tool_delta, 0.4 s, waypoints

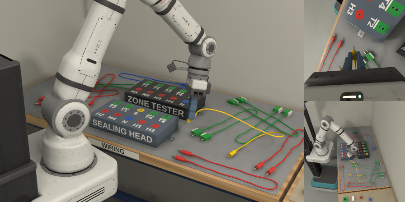R 139 711 1379, -13 96 -26, -9 24 97, 11. Base. Camera 805, 1 43 90, 100 -2 0

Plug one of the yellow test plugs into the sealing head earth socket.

R580562481496462538489 B500500500
